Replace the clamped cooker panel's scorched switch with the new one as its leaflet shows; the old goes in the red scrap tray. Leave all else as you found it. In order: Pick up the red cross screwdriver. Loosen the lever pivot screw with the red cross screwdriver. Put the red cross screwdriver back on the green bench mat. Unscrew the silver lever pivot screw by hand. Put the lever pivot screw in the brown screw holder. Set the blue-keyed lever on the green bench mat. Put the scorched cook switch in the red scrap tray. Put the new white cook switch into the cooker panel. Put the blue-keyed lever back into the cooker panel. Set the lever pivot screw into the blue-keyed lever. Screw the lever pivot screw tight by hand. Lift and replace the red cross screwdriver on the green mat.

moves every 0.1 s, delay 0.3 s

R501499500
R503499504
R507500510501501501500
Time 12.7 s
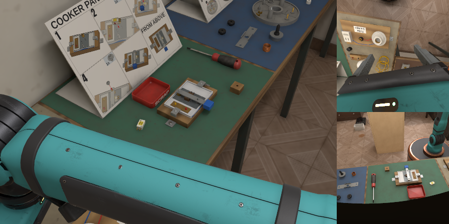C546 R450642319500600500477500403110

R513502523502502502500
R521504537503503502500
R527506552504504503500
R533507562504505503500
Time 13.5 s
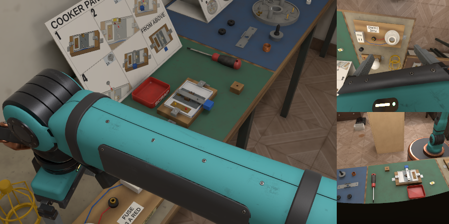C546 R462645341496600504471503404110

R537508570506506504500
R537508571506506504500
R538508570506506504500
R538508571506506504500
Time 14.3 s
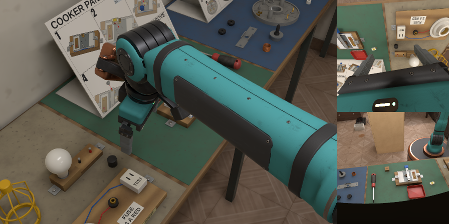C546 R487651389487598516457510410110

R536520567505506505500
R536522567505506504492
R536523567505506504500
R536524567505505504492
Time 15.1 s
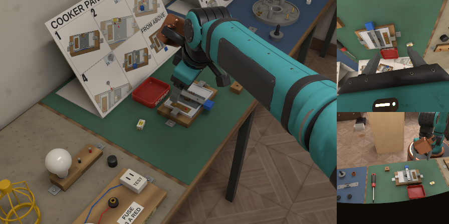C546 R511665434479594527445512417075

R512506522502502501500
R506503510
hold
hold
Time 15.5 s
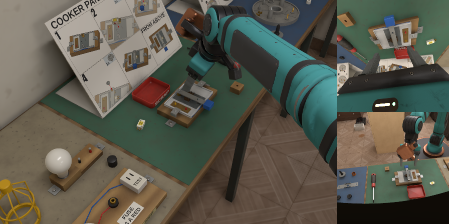C546 R518670448477592531442512420075

hold
hold
hold
R501497498
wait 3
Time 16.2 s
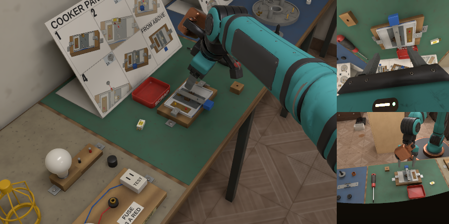C546 R519671449477592531441513420075

R502498500
R505500505500500501500
R510502514500500502494
R518506529500499504500
R526508543500499505496
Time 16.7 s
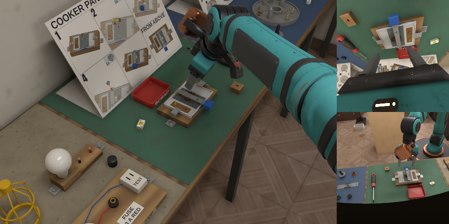C546 R519670449477592531441513420075

R533511555500499506500
R537513562499499507496
R540514565499499508500
R540514565499499508495
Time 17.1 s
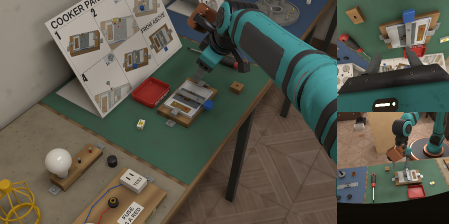C546 R526673462472591531441509419065

R539512562500499508500
R535511556500499507500
R528508544501499505500
R519506531500499504500
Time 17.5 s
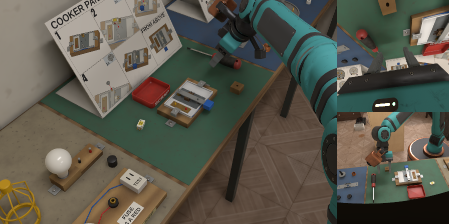C546 R540678483464589529442503419056

R511502517
hold
hold
hold
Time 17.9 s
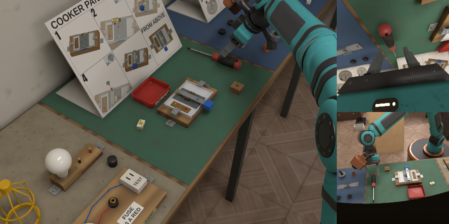C546 R547681496459587528443499418056

hold
R500507499
R499516499501499500500
R498528499
R499533499
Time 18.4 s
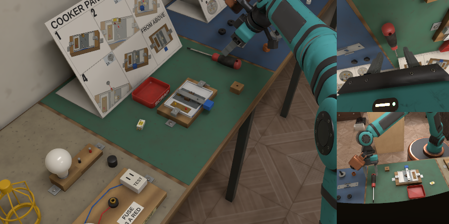C546 R548681497458586528443499418056

R499529499500499500500
R500521499
hold
R501503498
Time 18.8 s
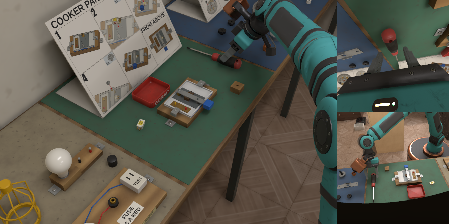C546 R547691497458586528444500417056

hold
R501499499500500500460
R501499499500500500460
R501499499500500500460
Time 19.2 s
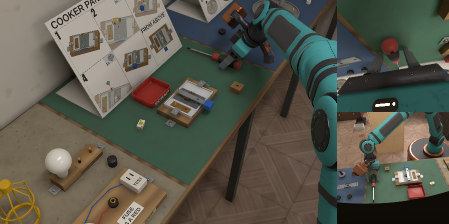C546 R547695497458586528444500417056

R500498499500500500465
hold
hold
hold
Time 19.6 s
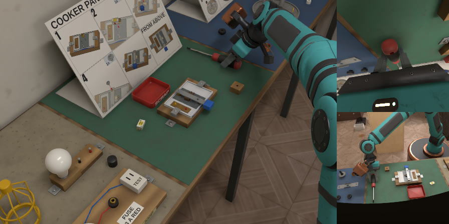C546 R547695497458587528444500417033

R501498499
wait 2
R501493500501499498500
R502486500502498496500
R503474500504496492500
R503463498506494488500
R502455492508490482500
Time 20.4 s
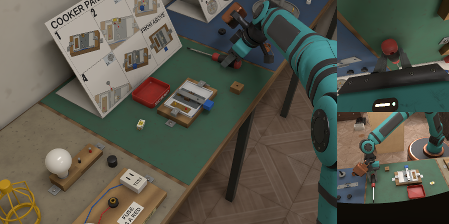C546 R547694497460587528445501416033

R501451484510487476500
R497449474511484470500
R492447466511482466500
R486447460509480463500
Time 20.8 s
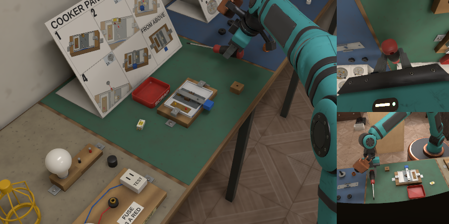C546 R548681495473591531456517412033

R481448457507480461500
R475449456505480461500
R469450455503480460500
R462452454501481460500
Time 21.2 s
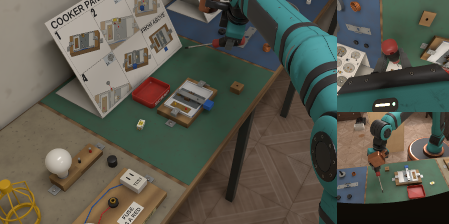C546 R544664483504592539488539409033

R456455454499482459500
R452460454497484460500
R449467456495485461500
R452479463494488465500
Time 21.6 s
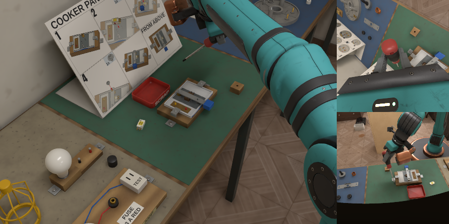C546 R532649468535582545527537411033

R457492472494490469500
R467505483495493476500
R476513492496495482500
R485513497497497489500
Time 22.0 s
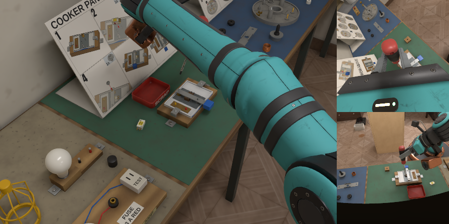C546 R515640456559565548552514416032

R491510499498498493500
hold
hold
hold
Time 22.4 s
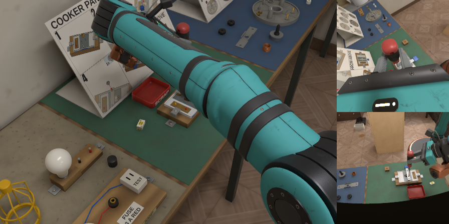C546 R509645454567556548558501418032

hold
R501500499
R501502498
R501504498
R501505498
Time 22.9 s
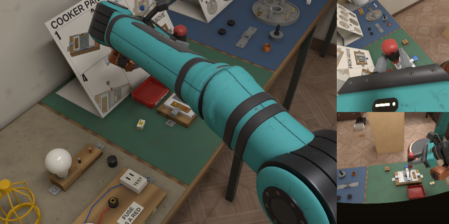C546 R508645454568555548558500419032

R501506499
R501506499
R501504499
hold
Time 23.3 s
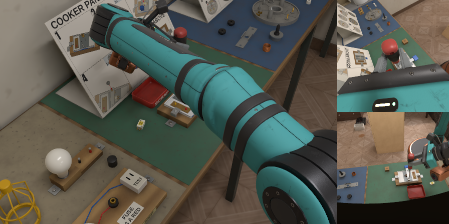C546 R508648454568555548558500419032

R501498499
hold
hold
hold
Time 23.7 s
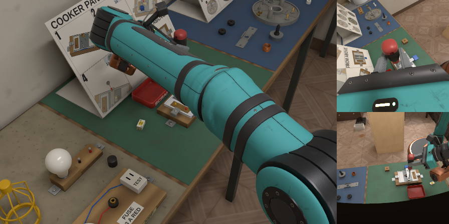C546 R508648454568555548558500419032

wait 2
R500499499501498500500
R500499500501492500500
R500500500501485500500
R500501500501480500500
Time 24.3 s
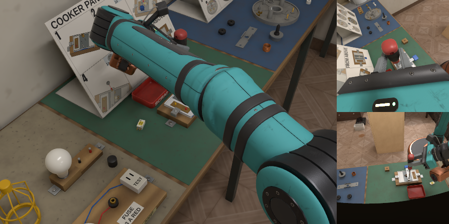C546 R508648454568555548558500419032

R500500500501478500500
R500500500500478500500
R500501500500478500500
R499501500500478500500
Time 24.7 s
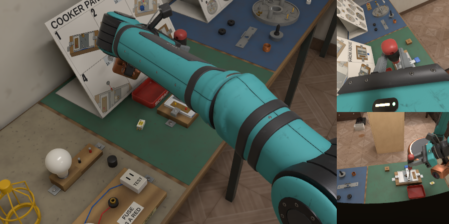C546 R508648454557555561573501432033

R499502500499477499500
R499502500499476499500
R500502500499476500500
R500502499499477500500
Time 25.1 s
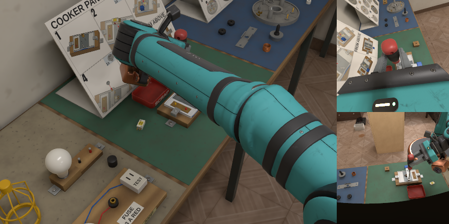C546 R508648455540554574588501452032

R499502499499477499500
R499502499499478499500
R500502499499480499500
R501502500499487499500
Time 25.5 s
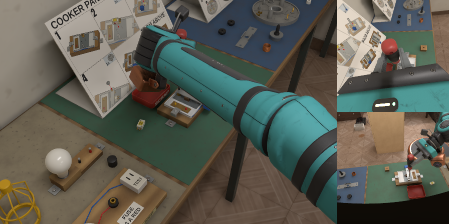C546 R507648455519554582597501477032

R501502500499493499500
hold
hold
hold
